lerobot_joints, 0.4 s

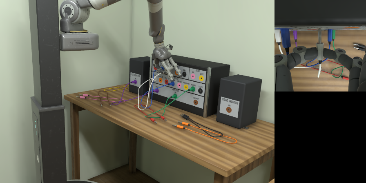R joints 49 64 56 115 98 -45 -21, 613 -12 214, 28 5 -96, 16 -99 0, 7, tips 0 -16 157, 30 108 170, 0 14 159, -30 97 176. Torso joints 987. Camera -419 -1528 599, 47 84 -27, 88 -48 3
{"j1.pos": 48.8, "j2.pos": 63.6, "j3.pos": 55.9, "j4.pos": 115.3, "j5.pos": 97.6, "j6.pos": -45.4, "j7.pos": -21.0, "grip.pos": 5, "thumb_x.pos": 0.0, "thumb_y.pos": -16.5, "thumb_z.pos": 156.7, "index_x.pos": 30.3, "index_y.pos": 108.2, "index_z.pos": 170.2, "middle_x.pos": 0.0, "middle_y.pos": 14.0, "middle_z.pos": 159.3, "ring_x.pos": -30.3, "ring_y.pos": 97.0, "ring_z.pos": 175.8, "t1.pos": 987.2}

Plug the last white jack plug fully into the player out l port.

{"j1.pos": 48.5, "j2.pos": 63.5, "j3.pos": 56.0, "j4.pos": 114.7, "j5.pos": 98.6, "j6.pos": -45.6, "j7.pos": -21.7, "grip.pos": 0, "thumb_x.pos": 0.0, "thumb_y.pos": 2.3, "thumb_z.pos": 145.5, "index_x.pos": 30.3, "index_y.pos": 108.4, "index_z.pos": 170.3, "middle_x.pos": 0.0, "middle_y.pos": -17.0, "middle_z.pos": 137.7, "ring_x.pos": -30.3, "ring_y.pos": 96.6, "ring_z.pos": 176.0, "t1.pos": 987.2}
